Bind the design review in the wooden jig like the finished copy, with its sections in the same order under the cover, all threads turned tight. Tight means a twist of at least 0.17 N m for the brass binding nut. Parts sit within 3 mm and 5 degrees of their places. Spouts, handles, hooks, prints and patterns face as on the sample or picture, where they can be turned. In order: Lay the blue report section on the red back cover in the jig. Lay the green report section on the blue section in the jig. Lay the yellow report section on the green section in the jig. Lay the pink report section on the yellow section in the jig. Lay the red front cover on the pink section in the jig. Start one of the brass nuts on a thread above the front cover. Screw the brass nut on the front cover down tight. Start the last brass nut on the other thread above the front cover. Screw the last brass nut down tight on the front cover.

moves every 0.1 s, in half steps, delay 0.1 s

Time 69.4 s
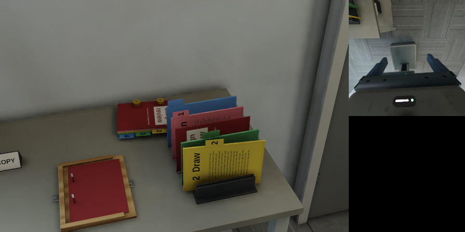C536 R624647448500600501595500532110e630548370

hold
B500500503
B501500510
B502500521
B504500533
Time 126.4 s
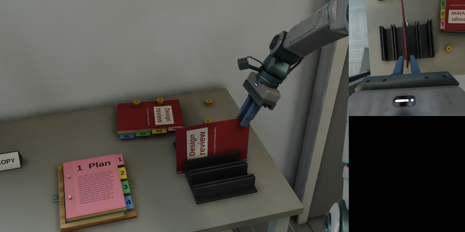C536 R543676488454588487477503597018e589573426

hold
hold
R500498500
R500486500
R500466500
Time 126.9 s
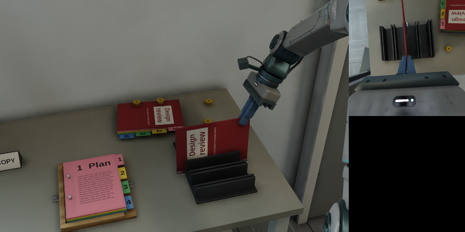C536 R544676488455588486477503597002e589573426

R498436500
R494414499500500502500
R482414496499500506500
R469430491498502508500
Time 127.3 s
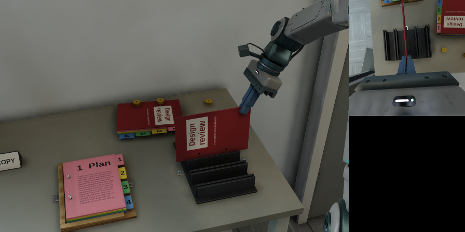C536 R543664488455588487477503597002e587568421

R453458483493510511500
R438476475489520512500
R421490462482534514500
R404494452475548517500
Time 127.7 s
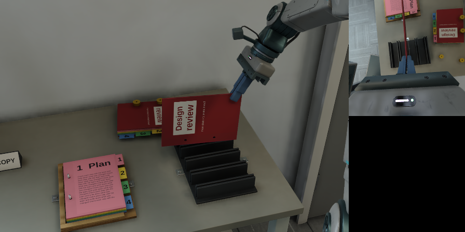C536 R534654485448584486484506598002e585565417

R393498441469558519500
R387502438464562520500e484482473
R388510436460564519500
R389516439456562520500
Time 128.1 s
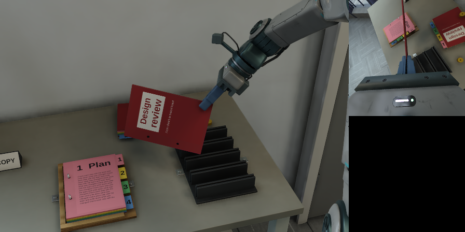C536 R513654474433574493520526595002e581561411

R389524440454560522500
R392530443455558524500
R411534452462548520500e508526543
R431534461467538517500e518538556
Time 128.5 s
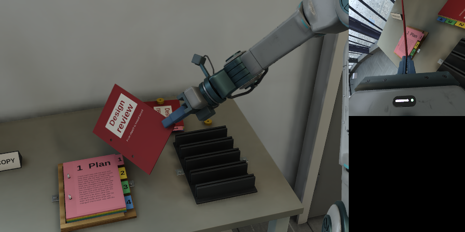C536 R490658462422563504549558565002e578561411

R440532467471532518500e504538552
R442538466473530520500e462528538
R442544466474528525500e429524532
R443550470475528529500
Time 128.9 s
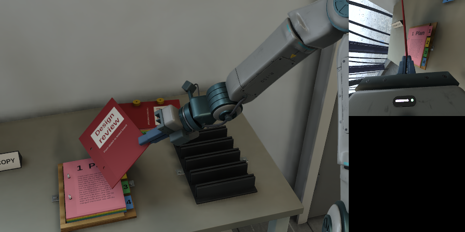C536 R476666454417554511554576537002e576567421

R447562471475528535500
R450576468478528542500
R462576470482522541500e446628596
R475564477487514536500e468626583
